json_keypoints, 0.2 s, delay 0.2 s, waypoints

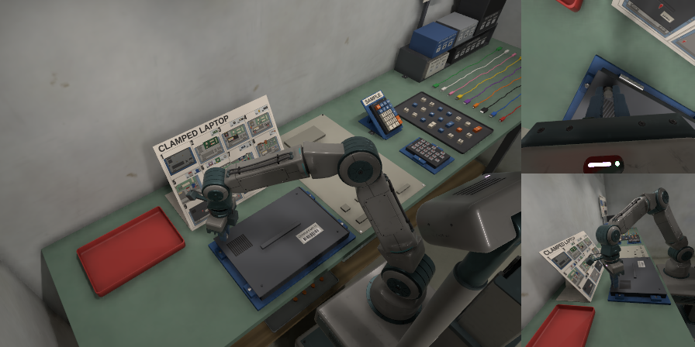R 450 357 64, 0 0 -100, 62 -79 0, 15. Base. Camera -131 597 986, 58 -37 -73, -56 -83 -2
{"arm": {"points": [450.5, 357.1, 184.5, 439.3, 371.0, 64.5, 460.8, 343.8, 64.4]}, "base": [0.0, 0.0, 0.000]}

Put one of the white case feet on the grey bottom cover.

{"arm": {"points": [450.7, 357.0, 176.5, 443.9, 365.0, 56.6, 456.4, 349.4, 56.5]}, "base": [-0.1, 0.0, 0.001]}
